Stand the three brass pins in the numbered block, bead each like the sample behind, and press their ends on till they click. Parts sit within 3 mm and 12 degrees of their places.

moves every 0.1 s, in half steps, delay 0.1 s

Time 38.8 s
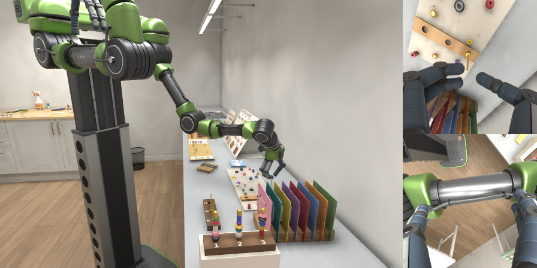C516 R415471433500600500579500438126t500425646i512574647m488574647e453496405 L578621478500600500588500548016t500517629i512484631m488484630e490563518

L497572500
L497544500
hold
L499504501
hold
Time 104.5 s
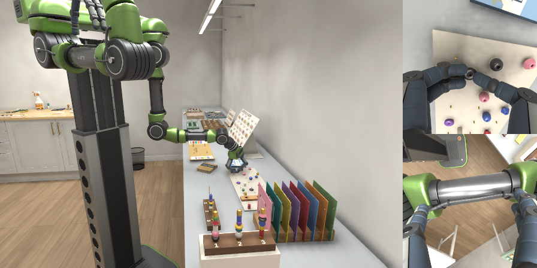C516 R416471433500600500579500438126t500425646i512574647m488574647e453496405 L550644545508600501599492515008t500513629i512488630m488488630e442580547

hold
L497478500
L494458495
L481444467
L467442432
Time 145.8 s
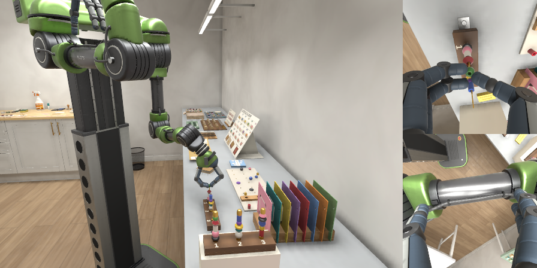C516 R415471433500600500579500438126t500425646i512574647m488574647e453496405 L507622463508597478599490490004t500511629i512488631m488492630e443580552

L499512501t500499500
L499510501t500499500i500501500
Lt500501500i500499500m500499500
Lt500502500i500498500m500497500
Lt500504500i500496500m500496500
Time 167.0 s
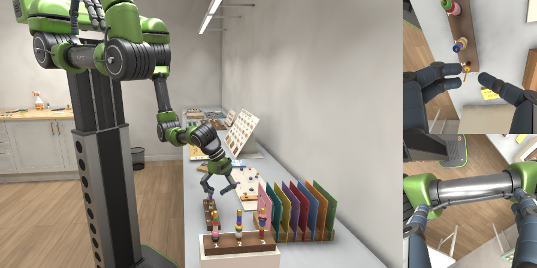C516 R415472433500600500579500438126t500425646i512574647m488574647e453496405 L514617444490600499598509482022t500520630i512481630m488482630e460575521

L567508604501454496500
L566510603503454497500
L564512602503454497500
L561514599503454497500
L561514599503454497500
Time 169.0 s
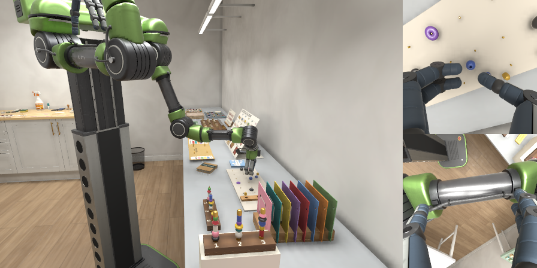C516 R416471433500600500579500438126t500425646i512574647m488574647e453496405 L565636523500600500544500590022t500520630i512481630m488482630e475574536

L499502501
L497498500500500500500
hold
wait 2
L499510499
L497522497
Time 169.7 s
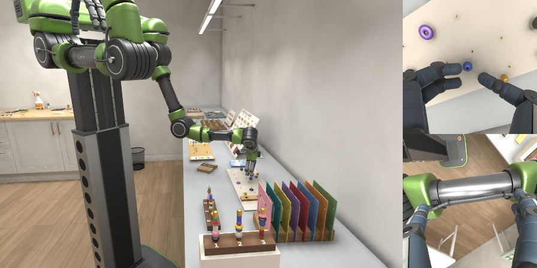C516 R416471433500600500579500438126t500425646i512574647m488574647e453496405 L565637523500600500544500590022t500520630i512481630m488482630e476574536

L496532499
L496534499
L497526500
L497518500
hold
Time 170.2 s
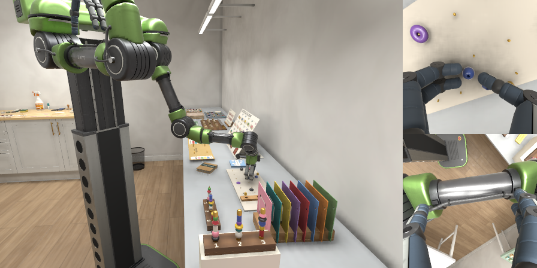C516 R416471433500600500579500438126t500425646i512574647m488574647e453496405 L565643523500600500544500590022t500520630i512481630m488482630e476574536

hold
hold
Lt500496500i500504500m500504500
Lt500495500i500505500
Lt500495500m500505500
Lt500495500i500505500m500505500
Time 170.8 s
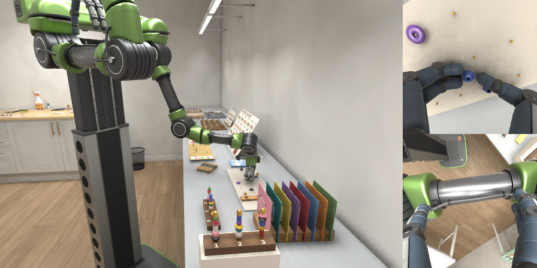C516 R416471433500600500579500438126t500425646i512574647m488574647e453496405 L565644523500600500544500590015t500516630i512484630m488484630e476574536

Lt500495500i500505500m500505500
Lt500495500i500505500m500505500
Lt500499500i500501500m500500501
Lt500498498i500501499m500501499
hold
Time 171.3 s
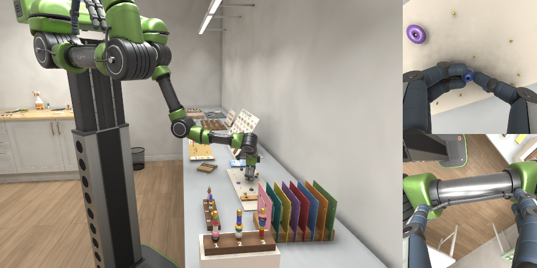C516 R416471433500600500579500438126t500425646i512574647m488574647e453496405 L565643523500600500544500590008t500513631i512488631m488488631e476574536

hold
hold
L499478501
L496458496500502500500
L479446470500510500500
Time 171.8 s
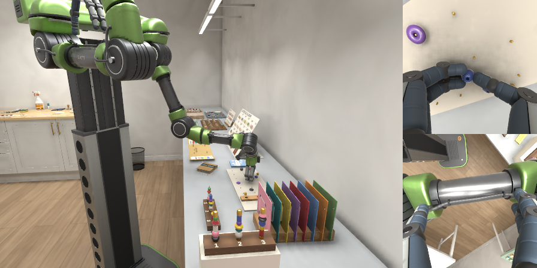C516 R416471433500600500579500438126t500425646i512574647m488574647e453496405 L565642523500600500544500590008t500512629i512488631m488487631e476574536

L459446438500518500500
L442450412500528500500
L431454397500532500500
L428458392500534500500
L427460390500536500500
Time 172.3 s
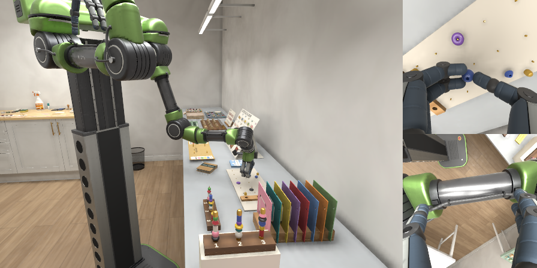C516 R416471433500600500579500438126t500425646i512574647m488574647e453496405 L556632508500600500558500581008t500512629i512488631m488487631e468576534

L427462390499536501500
L427464390499538501500
L425466389499538501500
L425468389499538501500
L424470388499538501500
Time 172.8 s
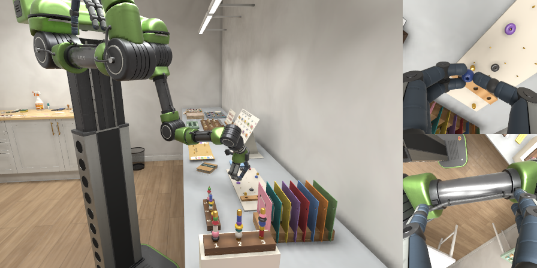C516 R416471433500600500579500438126t500425646i512574647m488574647e453496405 L542625486500600501576499565008t500512629i512488631m488487631e463577531

L424472388499536501500
L424474388499536501500t500499500m500502499
L427476387499536501500
L427478387500536500500
L424480388500536500500
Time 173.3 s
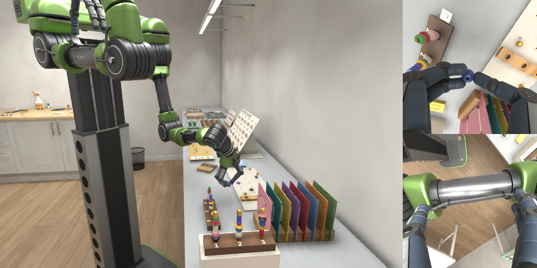C516 R415471433500600500579500438126t500425646i512574647m488574647e453496405 L525619459500600500592500540008t500513630i512488631m488488631e461575522

L425482389497534500500
L427484393497530500500
L441494414499524501500
L457500437499518501500
L477504466
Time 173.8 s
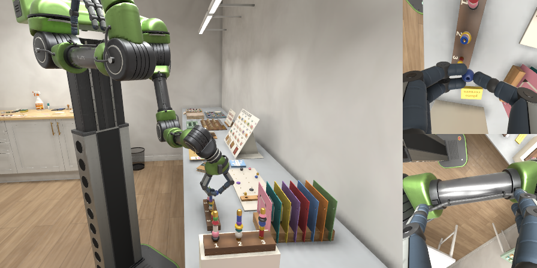C516 R415471433500600500579500438126t500425646i512574647m488574647e453496405 L512616438500600500598500520008t500513630i512488631m488488631e460572513

L491502486
hold
hold
hold
hold
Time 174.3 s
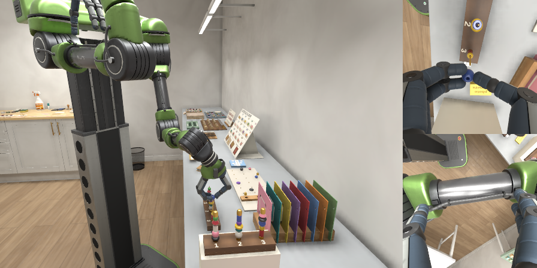C516 R415471433500600500579500438126t500425646i512574647m488574647e453496405 L509617434500600500599500515008t500513630i512488631m488488631e460571511

L500502508493500502500
L502506513489500503500
L502510513489500503500
L500510508
L502512504
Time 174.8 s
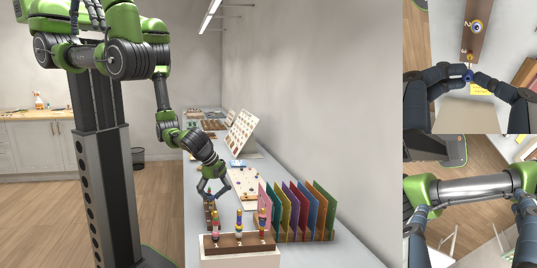C516 R415471433500600500579500438126t500425646i512574647m488574647e453496405 L510618435498600495599503515008t500513630i512488631m488488631e459573514

L500514503
L499516501
L499520501
L499530501
L499542501
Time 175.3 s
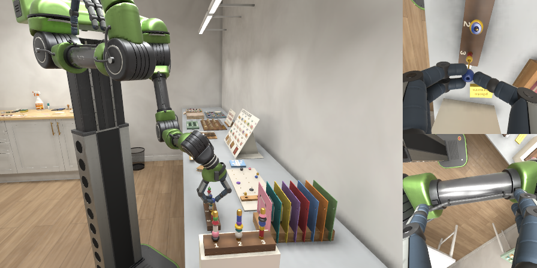C516 R415472433500600500579500438126t500425646i512574647m488574647e453496405 L510622435498600495599503515008t500513630i512488631m488488631e459573515

L497546503
L497540503
L499528501
L500518503
Lt500499500i500501500m500501500
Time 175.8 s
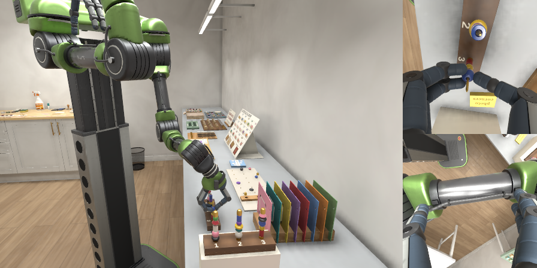C516 R415471433500600500579500438126t500425646i512574647m488574647e453496405 L510630435498600494599503515008t500513630i512488631m488488631e459573515

Lt500501500i500499500m500499500
L499500501t500502500i500498500m500498500
Lt500504500i500496500m500496500
Lt500505500i500495500m500495500
Lt500507500i500494500m500494500
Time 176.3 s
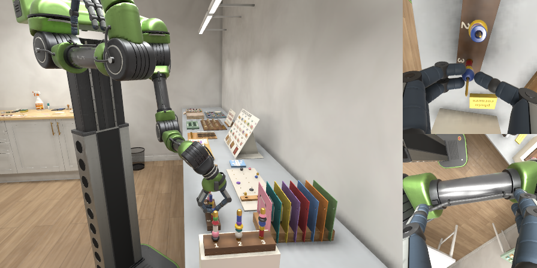C516 R415471433500600500579500438126t500425646i512574647m488574647e453496405 L510631435498600494599503515015t500516630i512484631m488484631e459573515

hold
hold
hold
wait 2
L500474503
L500448503t500499500m500501500
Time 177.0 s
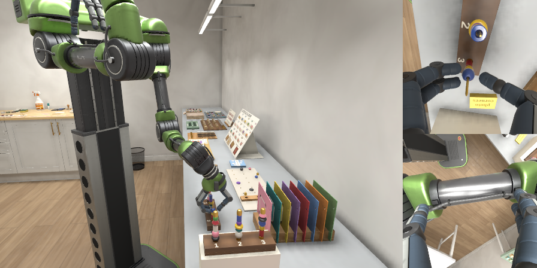C516 R415472433500600500579500438126t500425646i512574647m488574647e453496405 L510630435498600494599503515025t500522630i512480631m488480631e459573515

L506418511
L517404523501502499500
L538416548503504497500
L559438572503504497500
L575468593503504494500
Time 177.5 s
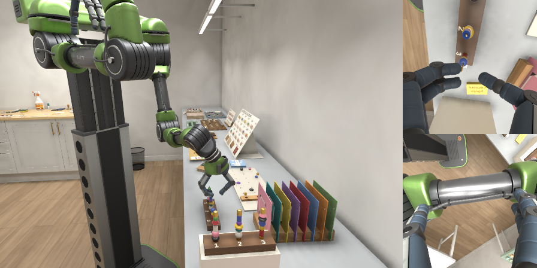C516 R415472433500600500579500438126t500425646i512574647m488574647e453496405 L515614441499600495599501514023t500521630i512480631m488481631e460574518

L581486601
L583504602503502494500
L581518601504502496500
L580532599505502494500
L578540595504502493500
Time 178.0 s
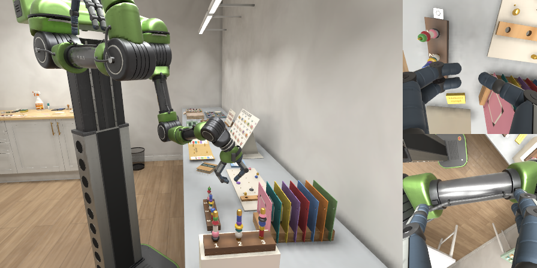C516 R416471433500600500579500438126t500425646i512574647m488574647e453496405 L531614460502600497599499512023t500521630i512480631m488481631e461576526

L577546594504504493500
L575550593503504494500
L575554593503504494500
L575556593503504494500
L574556591503504494500
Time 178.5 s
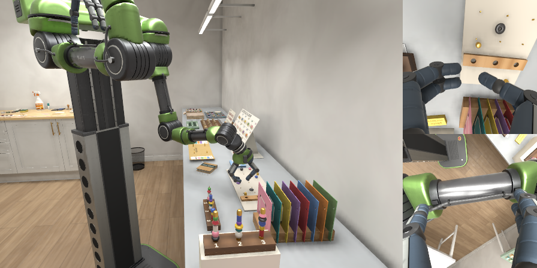C516 R415471433500600500579500438126t500425646i512574647m488574647e453496405 L547624480505600499599495509023t500521630i512480631m488481631e460578534

L569552584503504494500
L551550565503504494500
L533544544
L515530522
hold
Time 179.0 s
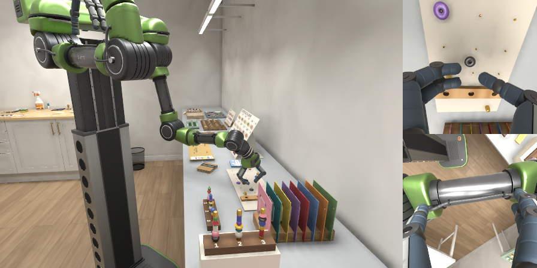C516 R416471433500600500579500438126t500425646i512574647m488574647e453496405 L559636495508600501599492506023t500521630i512480631m488481631e462578537

hold
hold
L497512500
L497524500
L499534499
L500534500
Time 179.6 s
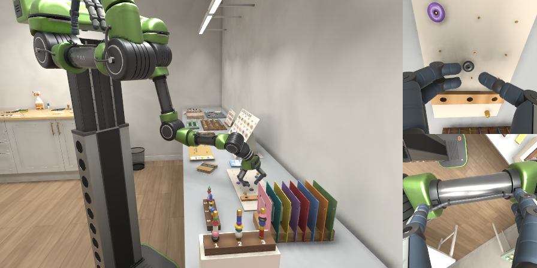C516 R416471433500600500579500438126t500425646i512574647m488574647e453496405 L559639495509600501599491506023t500521630i512480631m488481631e462578537

L500528500
L499518501
hold
hold
hold
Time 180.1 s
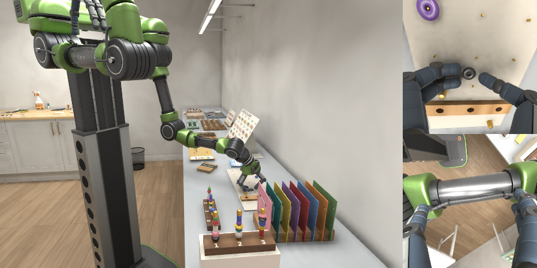C516 R416471433500600500579500438126t500425646i512574647m488574647e453496405 L560644495509600501599491506023t500521630i512480631m488481631e463578537

hold
Lt500494500i500505500m500505500
hold
Li500505500m500505500
Lt500494500i500505500m500505500
Lt500494500i500505500m500505500
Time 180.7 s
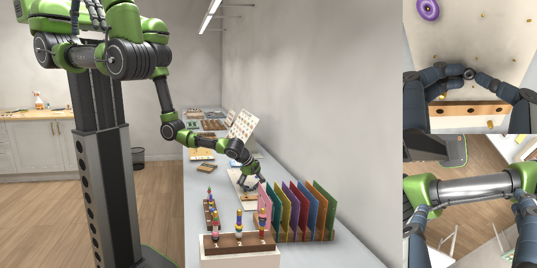C516 R416471433500600500579500438126t500425646i512574647m488574647e453496405 L560644495509600501599491506012t500514630i512485631m488486631e463578537

Lt500494500i500505500m500505500
Lt500500499i500506499m500500499
Lt500498498i500502498m500502498
hold
hold
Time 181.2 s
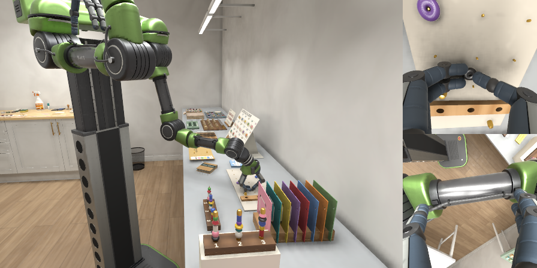C516 R415471433500600500579500438126t500425646i512574647m488574647e453496405 L560644495509600501599491506007t500512630i512489631m488488631e463578537

hold
L497480500m500503499
L493460496
L476438476499498499500
L458428451
L438426428500498500500
